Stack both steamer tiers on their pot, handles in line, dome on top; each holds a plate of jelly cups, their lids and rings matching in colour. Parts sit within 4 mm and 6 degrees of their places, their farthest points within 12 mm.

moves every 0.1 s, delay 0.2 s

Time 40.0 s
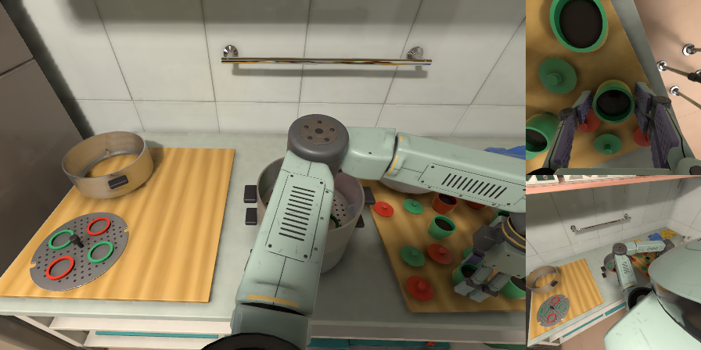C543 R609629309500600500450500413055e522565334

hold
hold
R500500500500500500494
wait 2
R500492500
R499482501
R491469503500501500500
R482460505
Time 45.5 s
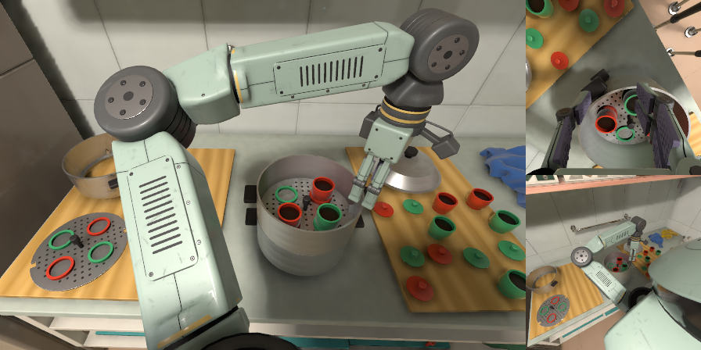C543 R554586334499600499436499423063e464543324

R548511506
R545519506
R544525506
R542529506
R542530505
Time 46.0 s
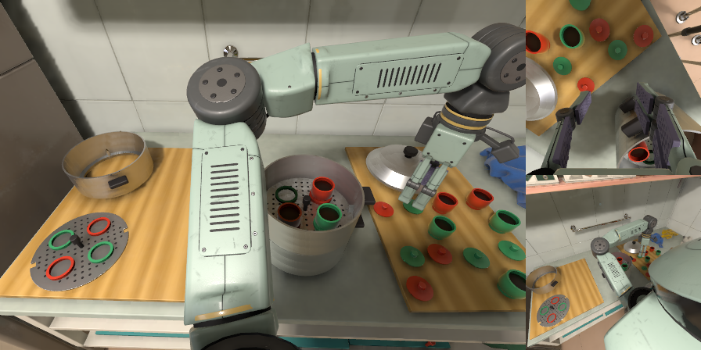C543 R580592337499600499436499423063e489542331

R543531505
R542531506
R538533506
R532533505
R522528503
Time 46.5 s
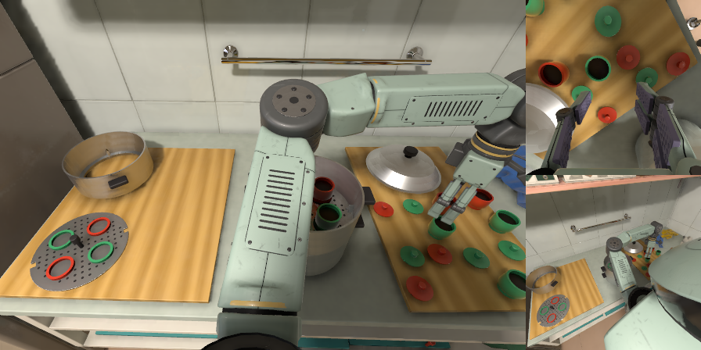C543 R603607340499600499436499423063e511551333

R511520501
R503511501
hold
hold
hold
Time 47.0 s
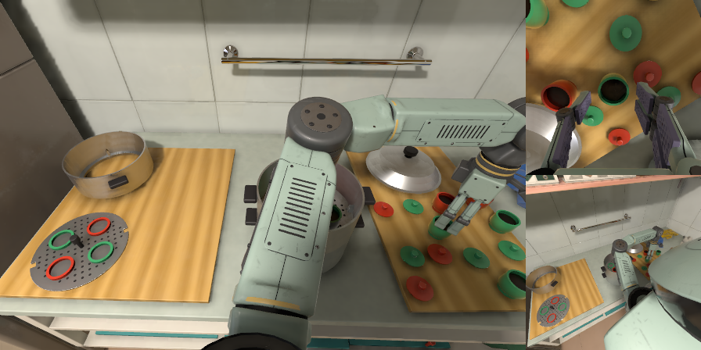C543 R611618341500600500436500423063e521557333

R500506500
R500513500
R500520500
R500522500
R499518500
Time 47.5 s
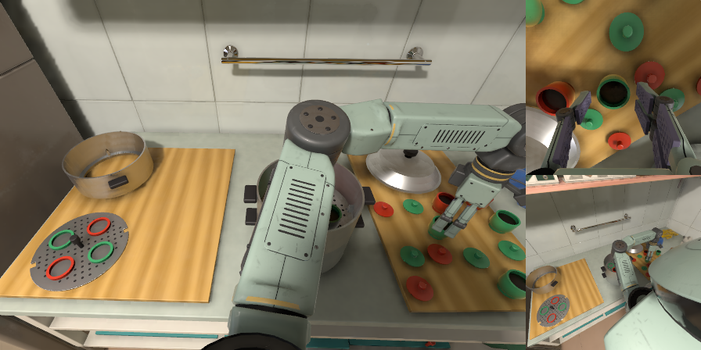C543 R611622341500600500436500423063e521559334

R500513500500500500481
R500507500
R500503500
R500501500
hold
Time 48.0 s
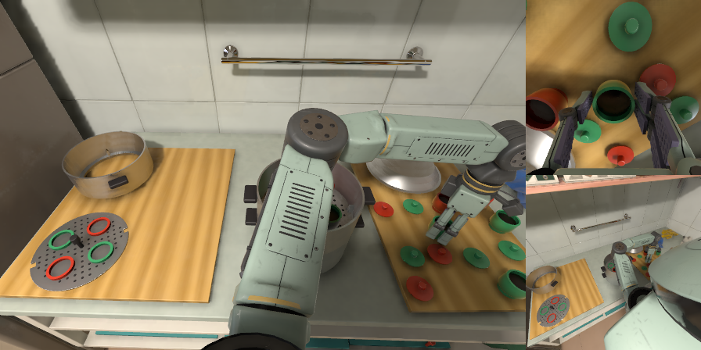C543 R611629341500600500436500423055e521563334

hold
hold
R500501500500500500494
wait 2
R500493500
R498483500
R492468501
R484458502
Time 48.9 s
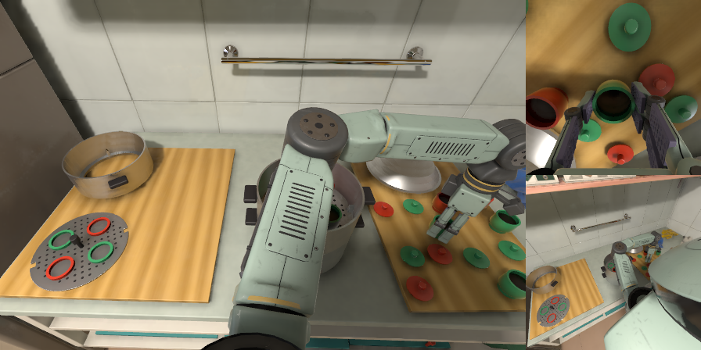C543 R611627341500600500436500423049e521562334

R473458503
R465461504
R461462505
R460464505
R459464505
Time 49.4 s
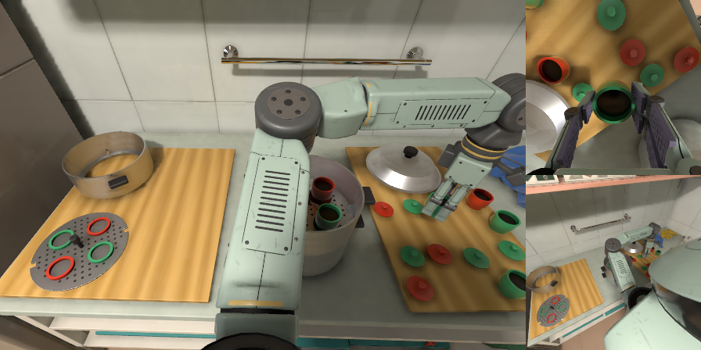C543 R598607342501600500436500423049e510552334

R459465505
R460466505
R457468506
R454476506
R452486506
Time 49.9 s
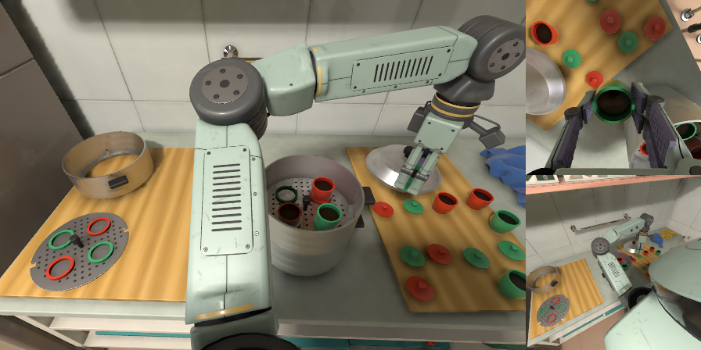C543 R576588345500600500436500423049e490543331

R449493507
R447498506
R446500506
R446500507
R448500507
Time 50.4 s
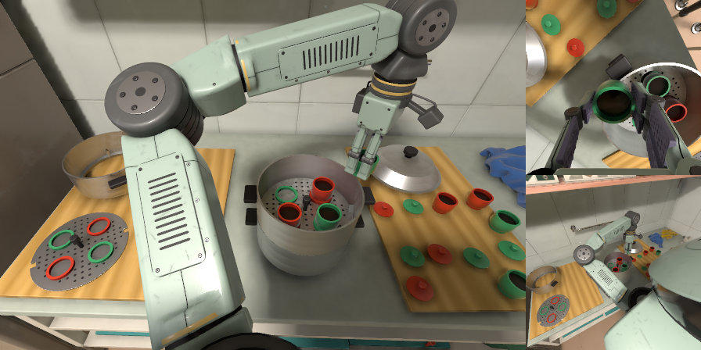C543 R549582348500600500436500423049e467542325

R447501506
R450507506
R455515506
R470528504
R487537502
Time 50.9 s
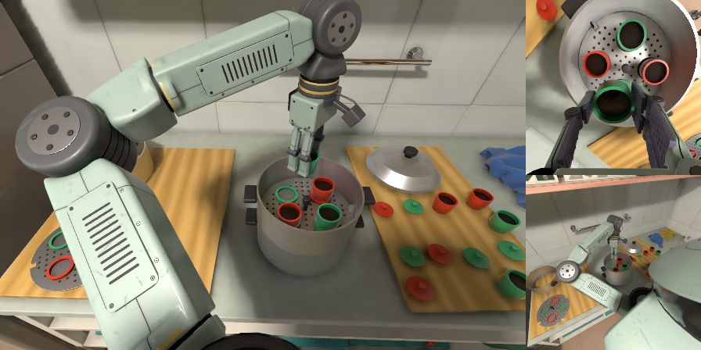C543 R521585352500600500436500423049e445548314

R496534501
R499523500
R500511500
hold
hold
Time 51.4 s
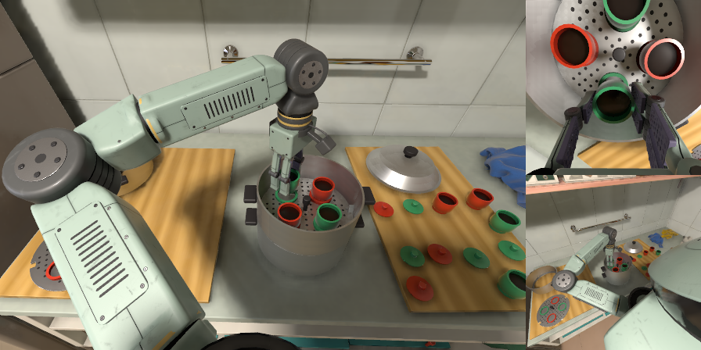C543 R515600353500600500436500423049e437557311

hold
R500503500
R500508500
R500511500
R500511500
R500510500
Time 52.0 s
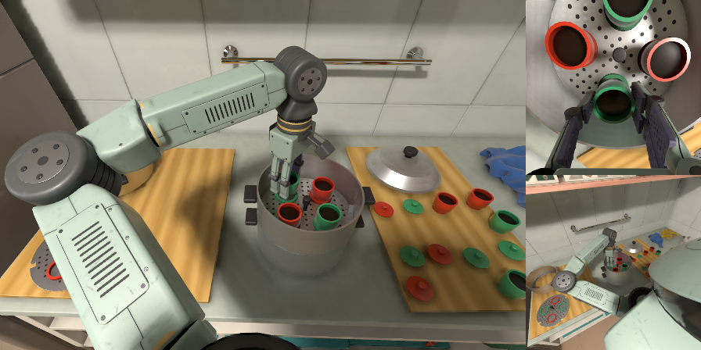C543 R515602353500600500436500423049e437558311

R500507500500500500514
R500504500
hold
hold
hold
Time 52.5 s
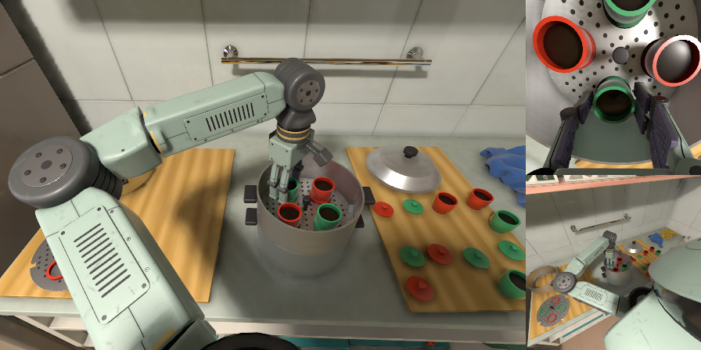C543 R515606353500600500436500423060e436560312

hold
R500492500
R500482500
R501468500
R504459500500500500465
R516462501
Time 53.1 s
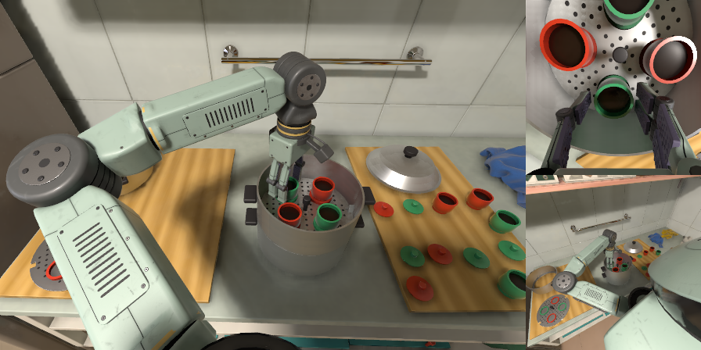C543 R515602353500600500436500423063e437558311

R531471503
R544485505
R550495505
R554499505
R554500505
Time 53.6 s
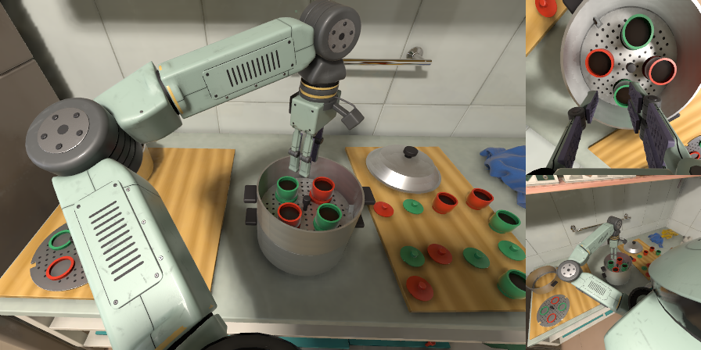C543 R527586354500600500436500423039e448548317

R553501505
R553501505
R553503505
R549506505
R539516504
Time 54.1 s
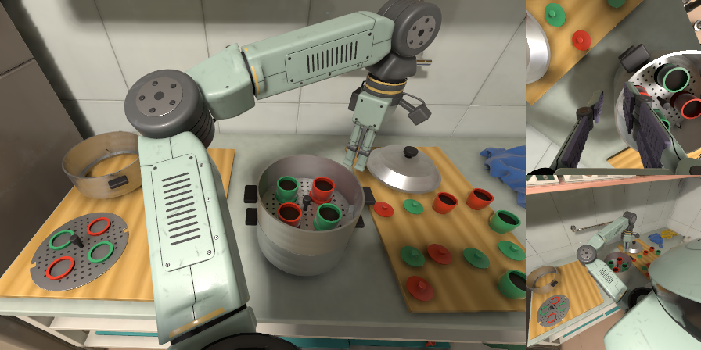C543 R556586356499600499436499423028e473545328

R529527503
R524539503
R523546503
R520548502
R516546502
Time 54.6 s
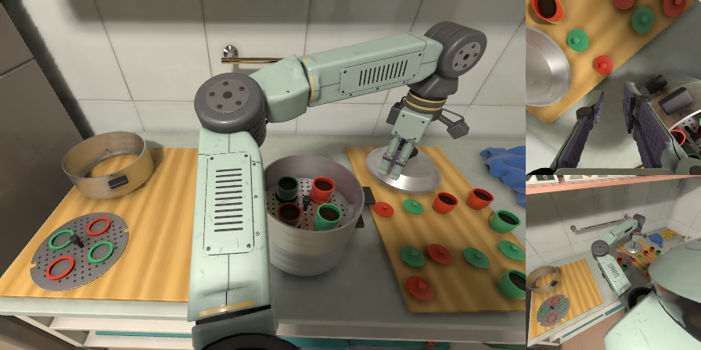C543 R576597358499600499436499423028e491550333

R510535501
R505523501
R502511500
hold
hold
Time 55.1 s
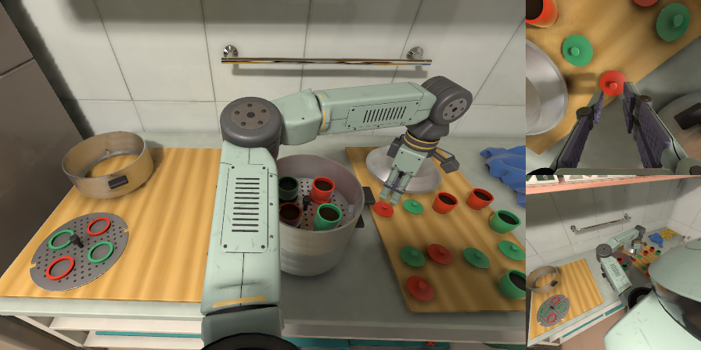C543 R583618359499600500436499423028e496559337

hold
R500506500
R499513500
R499519500
R499521500
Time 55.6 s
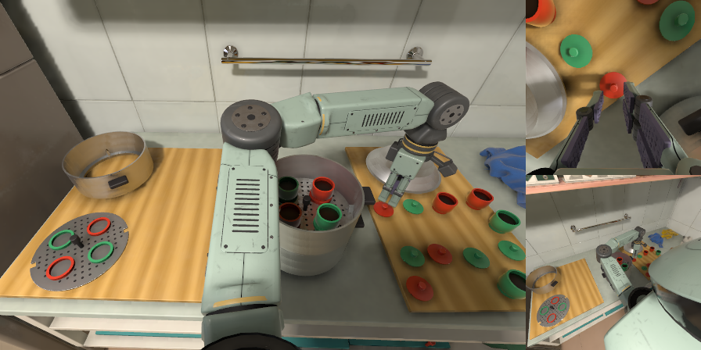C543 R583620359500600500436500423028e496560337

R500518500
R500513500500500500480
R500507500
R500503500
hold
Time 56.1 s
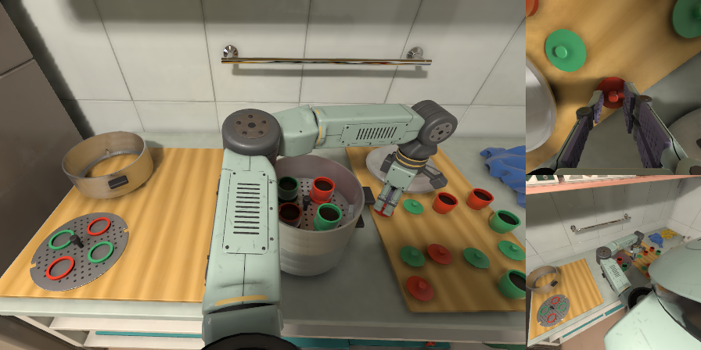C543 R583629359500600500436500423027e495565338

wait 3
R500500500500500500495
R500500500500500500504
hold
hold
R500492500
R499482500
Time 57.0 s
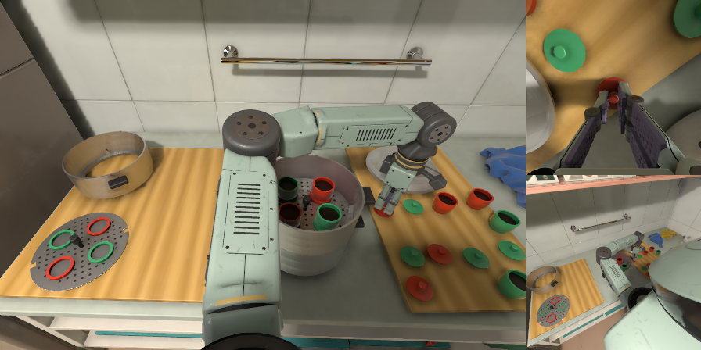C543 R583629359500600500436500423012e495565338

R496467499
R493457499
R486451498
R479451497
R474453496
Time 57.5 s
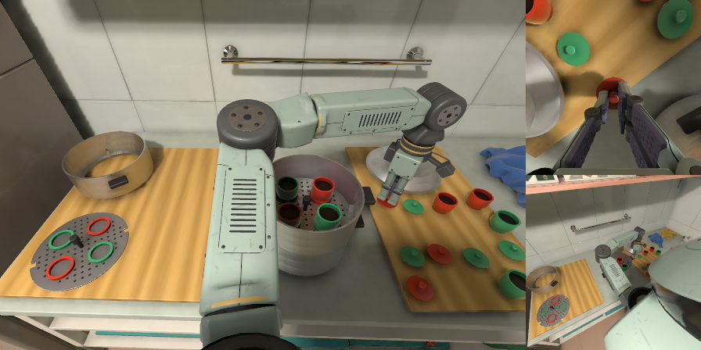C543 R581617359500600500436500423012e494559336

R472455495
R472457495
R473461496
R471472496
R467483495
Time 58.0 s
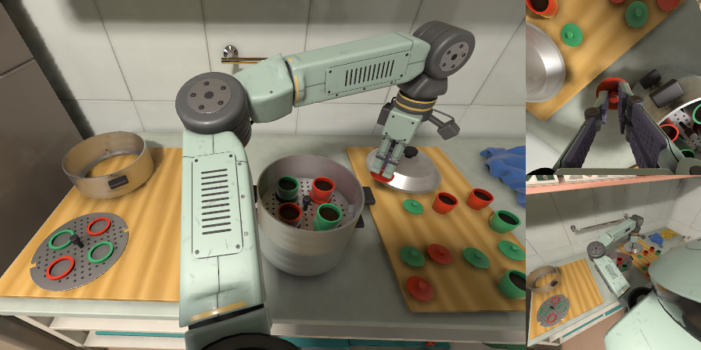C543 R568592357500600500436500423012e483547331

R459492494
R452498493
R452508493
R459516494
R475519496
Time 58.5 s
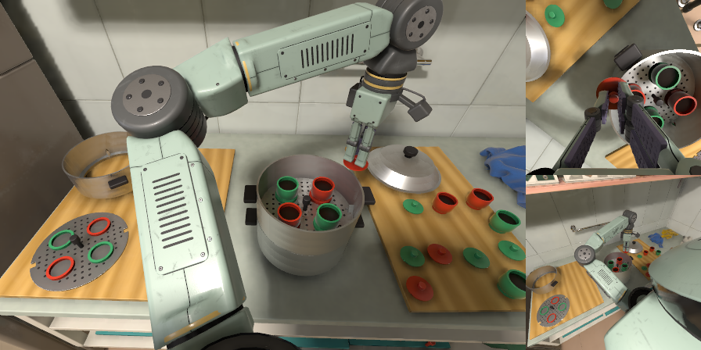C543 R548583354500600500436500423012e465544325

R488517498
R497510500
hold
hold
hold
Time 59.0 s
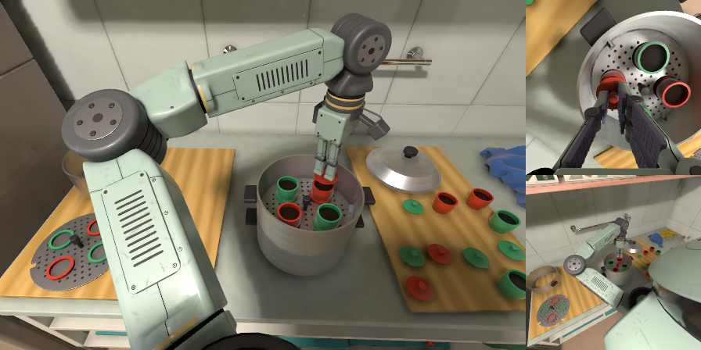C543 R535591352500600500436500423012e453549321

R500505500
R500509501
R500511501
R501511501
R501510500
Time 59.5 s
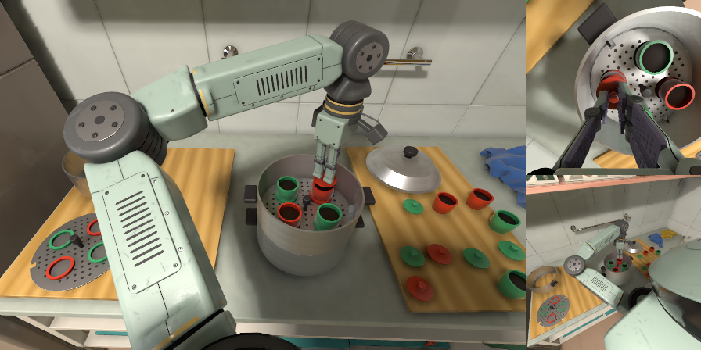C543 R535593352500600500436499423012e453550321

R500508500500500500516
R499505500
hold
hold
hold
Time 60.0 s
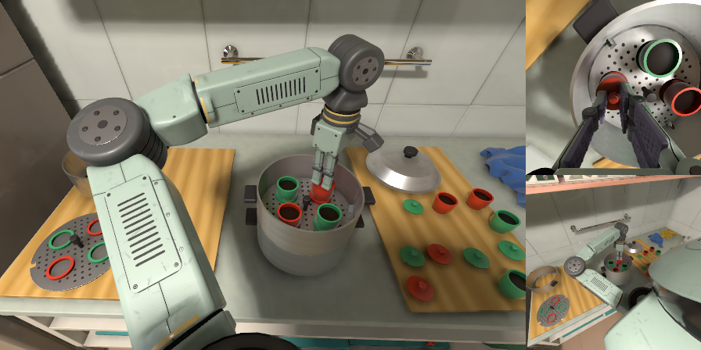C543 R536597352500600500436499423021e452552321

hold
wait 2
R500492500
R502483500
R512475501
R525473503
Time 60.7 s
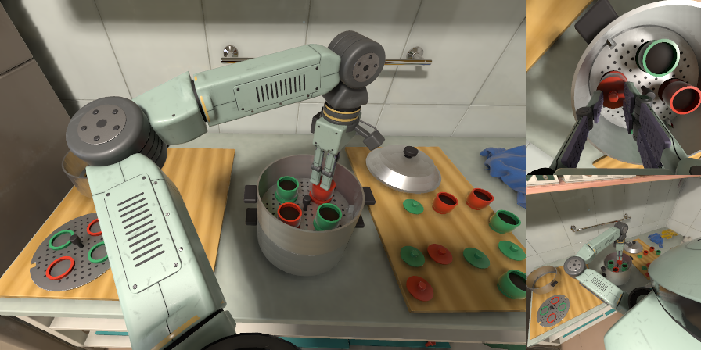C543 R536595352500600500436500423029e452551321

R539481506
R548493507
R554503507
R554510507
R550517507
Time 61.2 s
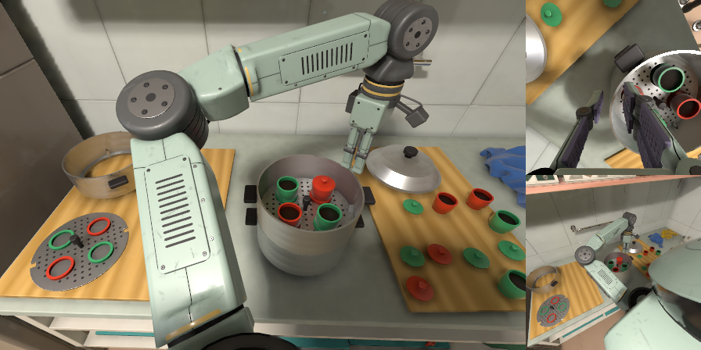C543 R554586355499600499436499423029e468545326

R549524507
R547529507
R545530506
R546531506
R546532507
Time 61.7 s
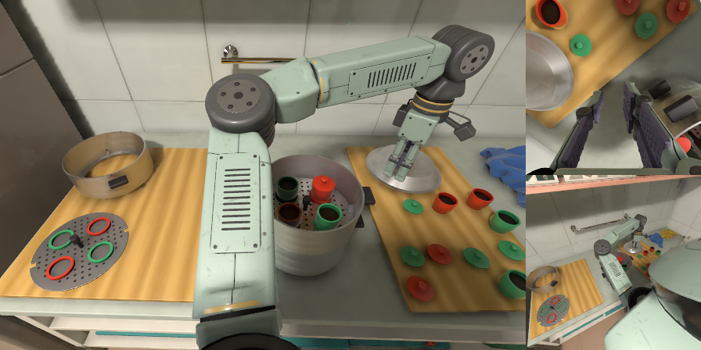C543 R581597358499600499436499423029e493549333

R541533506
R537534505
R525529504
R512521502501500499500
R503511501
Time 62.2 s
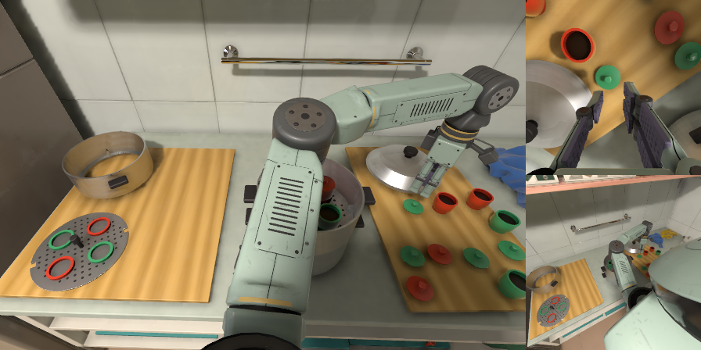C543 R603614361499600499436499423029e516558335

hold
hold
hold
R499506500
R500513501
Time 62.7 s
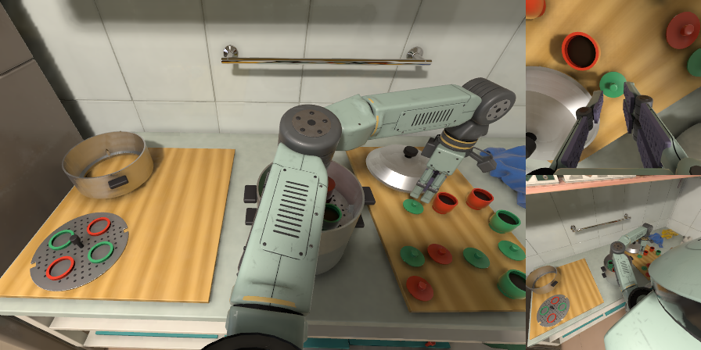C543 R605618361500600500436500423029e518561335

R500520501
R500522500
R500518500
R500513500500500500480
R500507500
